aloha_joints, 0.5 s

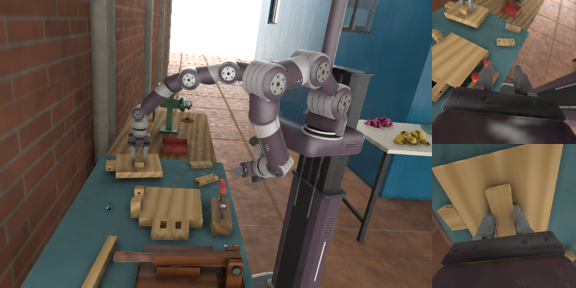R joints 25 89 4 44 0 43 -110, 539 -417 59, 0 0 -100, -99 10 0, 40. L joints 15 55 33 124 -81 -59 143, 247 42 201, 6 -85 -51, -100 -8 1, 44. Torso joints 878. Base. Camera 757 956 683, -37 -86 -35, -93 36 10
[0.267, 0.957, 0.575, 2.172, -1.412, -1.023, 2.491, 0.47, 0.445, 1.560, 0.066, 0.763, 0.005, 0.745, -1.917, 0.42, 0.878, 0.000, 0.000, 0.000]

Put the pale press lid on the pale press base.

[0.269, 0.959, 0.577, 2.170, -1.412, -1.023, 2.489, 0.47, 0.290, 1.140, 0.261, 1.201, 0.010, 0.533, -1.725, 0.00, 0.878, 0.000, 0.000, 0.000]
